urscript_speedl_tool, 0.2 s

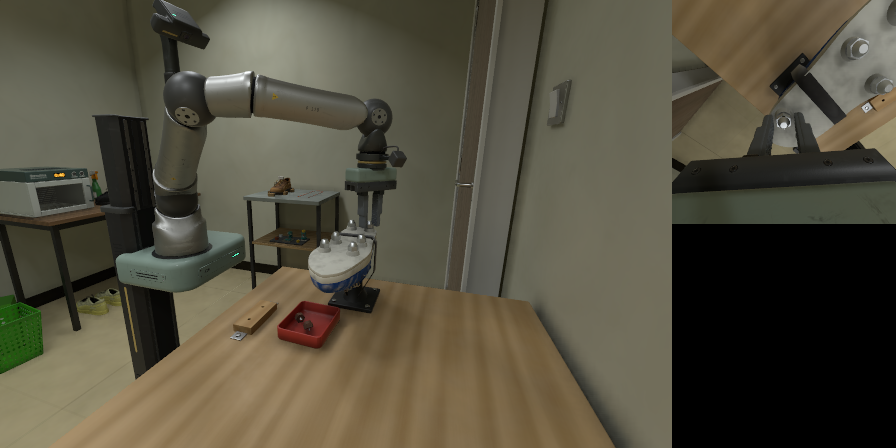R 78 166 670, 0 100 0, -84 0 -55, 26. Base. Camera 348, 0 25 97, 100 -1 0

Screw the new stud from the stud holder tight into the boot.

speedl(in_tool([0.000, 0.000, 0.000, 0.00, 0.00, 0.00]), a=5)
rq_move(255)
set_base([0.000, 0.000, 0.00])
